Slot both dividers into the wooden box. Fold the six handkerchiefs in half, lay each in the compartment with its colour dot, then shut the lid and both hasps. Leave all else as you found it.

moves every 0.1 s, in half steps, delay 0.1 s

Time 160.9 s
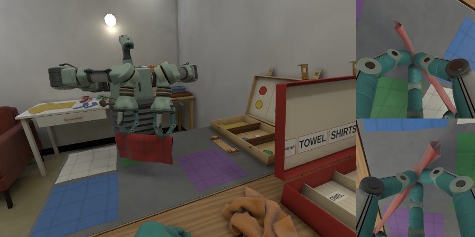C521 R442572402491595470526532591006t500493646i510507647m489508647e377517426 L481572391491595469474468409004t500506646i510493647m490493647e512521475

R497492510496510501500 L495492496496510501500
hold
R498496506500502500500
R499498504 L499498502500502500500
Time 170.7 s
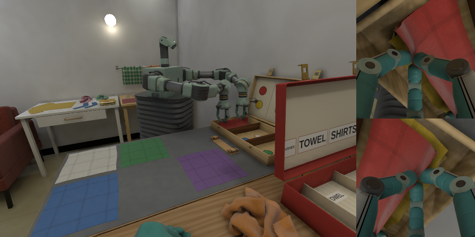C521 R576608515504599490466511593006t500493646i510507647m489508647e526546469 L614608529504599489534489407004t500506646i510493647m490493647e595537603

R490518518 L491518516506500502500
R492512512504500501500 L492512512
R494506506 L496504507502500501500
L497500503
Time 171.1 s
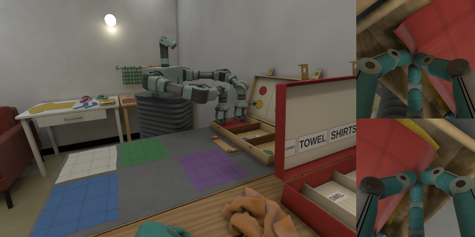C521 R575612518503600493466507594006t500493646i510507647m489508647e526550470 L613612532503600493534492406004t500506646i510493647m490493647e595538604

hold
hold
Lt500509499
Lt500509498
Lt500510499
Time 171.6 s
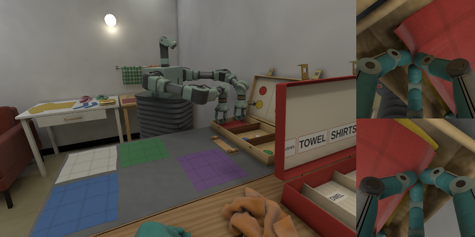C521 R575612519502600494466507594006t500493646i510507647m489508647e526550470 L613612532502600493534493406005t500507645i510493647m489493647e595538604

Lt500515502
Lt500517502
Lt500517502
Lt500515501
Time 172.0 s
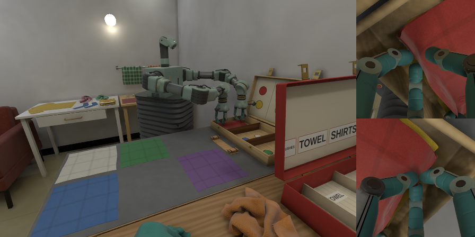C521 R575612518502600494466507594005t500495645i510507647m489507647e526550470 L613612532503600493534493406018t500528646i510494647m490494647e595538604

hold
Lt500505500
hold
hold
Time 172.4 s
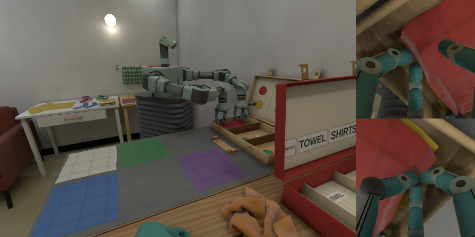C521 R575612518502600494466507594005t500495645i510507647m489507647e526550470 L613612532503600493534493406026t500539647i510494647m490494647e595538604

Rt500489502
Rt500491499
Rt500490499
Rt500488500
Rt500484502
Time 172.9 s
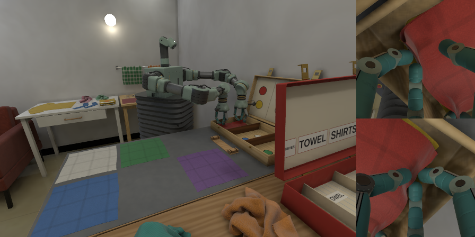C521 R575612518502600494466507594011t500484644i511506647m489506647e526550470 L613612532503600493534493406026t500539647i510494647m490494647e595538604

Rt500483502
Rt500484501
hold
hold
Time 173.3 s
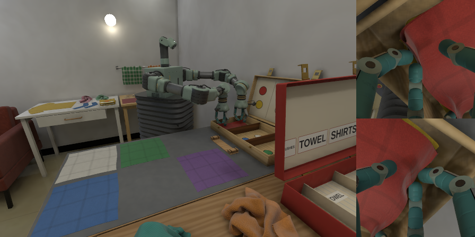C521 R575612518502600494466507594024t500464647i511506647m489506647e526550470 L613612532503600493534493406026t500539647i510494647m490494647e595538604

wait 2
R498490499 L498490501
R498482499 L498482501
R498466499 L498466501
R496456501 L496454499
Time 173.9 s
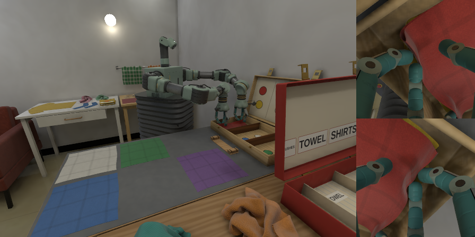C521 R575611518502600494466507594027t500461647i511506647m489506647e526549470 L613611533503600493534493406026t500539647i510494647m490494647e595537604

R496444499 L496442499
R495436496 L495436496
R490434491 L490434491
R488434484 L486434483
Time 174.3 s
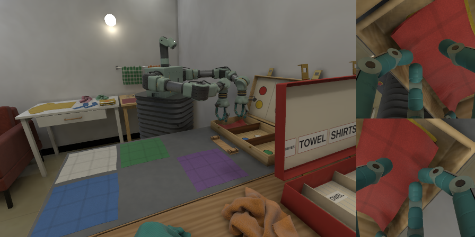C521 R574603518502600494466507594027t500461647i511506647m489506647e527544469 L613603532503600493534493406026t500539647i510494647m490494647e595532604

R484440478 L483440480
R482446478 L482446478
R485458481 L485460481
R488470486 L488470486
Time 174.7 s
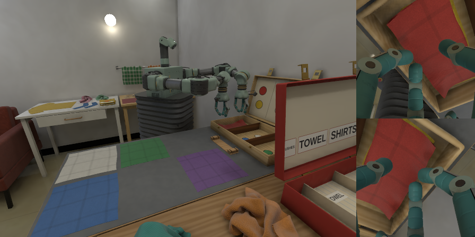C521 R572592515503600494466507594027t500461647i511506647m489506647e524535465 L610592529503600493534493406026t500539647i510494647m490494647e594525601

L492482493
hold
hold
hold
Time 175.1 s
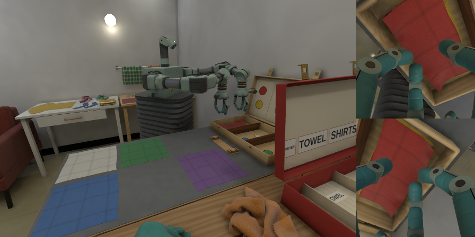C521 R571589513502600494466507594027t500461647i511506647m489506647e523534464 L609589527503600493534493406026t500539647i510494647m490494647e594524601

hold
hold
B499498494
B497493483
B495488469
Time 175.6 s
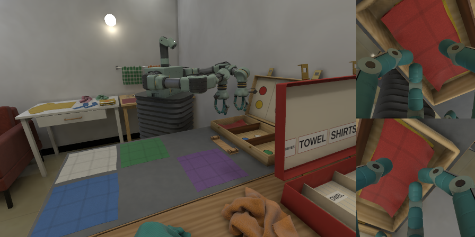C521 R570589511502600493468507594027t500461647i511506647m489506647e521534463 L608589525502600493533493406026t500539647i510494647m490494647e594524598

B493484457
B491480446
B490476437
B488473429
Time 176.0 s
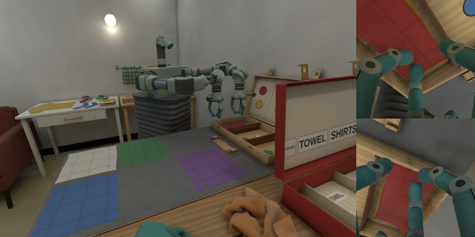C521 R552589492501600493481507598027t500461647i511506647m489506647e497534451 L592589500501600493519493402026t500539647i510494647m490494647e589524574

B487471423
B486470419
B486470418
B486470419
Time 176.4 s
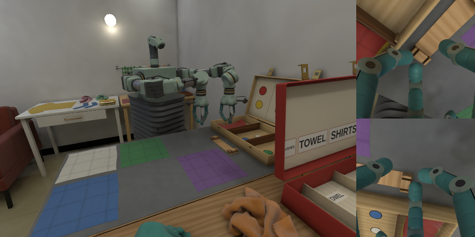C521 R521589468500600493504507600027t500461647i511506647m489506647e459534441 L562589467500600493496493400026t500539647i510494647m490494647e576524540

B486471422
L499498502 B487473427
B489476434
B491479444
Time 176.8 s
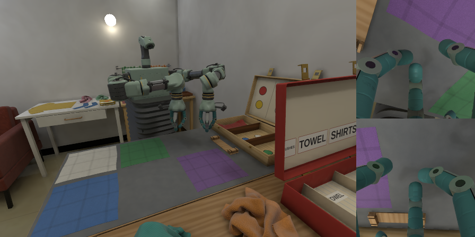C521 R488589453499600494524507597027t500461647i511506647m489506647e421534439 L527589443499600493476493403026t500539647i510494647m490494647e556524512

B493483455
B495487467
B497493480
B499496492
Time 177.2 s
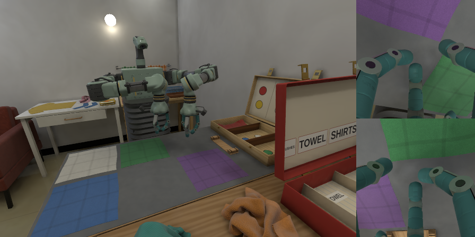C521 R471589448498600494534507594027t500461647i511506647m489506647e405534441 L509589434498600493466493406026t500539647i510494647m490494647e546524501

B500490499
B501477501
B502463501
R482496497 B502450500
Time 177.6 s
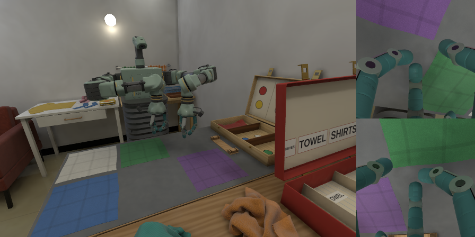C521 R467589446497600493534507594027t500461647i511506647m489506647e399534440 L506590432497600493466492406026t500539647i510494647m490494647e541524498

B503441500
B503436500
B503436500
B503439500
